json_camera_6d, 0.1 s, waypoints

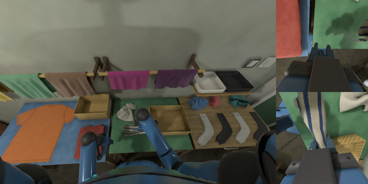R 23 257 772, -1 58 81, -3 -81 58, 30. L -201 354 744, 25 48 84, 97 -17 -19, 29. Base. Head -3 52. Camera 1684, 0 -62 -78
{"right": {"position": [0.023, 0.257, 0.772], "rotation": [-0.999, 0.019, -0.030, -0.033, -0.811, 0.584], "gripper": 0.030}, "left": {"position": [-0.201, 0.354, 0.744], "rotation": [-0.051, -0.862, 0.504, 0.966, -0.170, -0.194], "gripper": 0.029}, "base": [0.000, 0.000, 0.000], "head": [-0.053, 0.900]}

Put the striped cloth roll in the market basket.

{"right": {"position": [0.076, 0.240, 0.783], "rotation": [-0.999, 0.022, -0.027, -0.033, -0.836, 0.547], "gripper": 0.028}, "left": {"position": [-0.201, 0.354, 0.744], "rotation": [-0.050, -0.862, 0.504, 0.966, -0.170, -0.193], "gripper": 0.028}, "base": [0.000, 0.000, 0.000], "head": [-0.053, 0.900]}
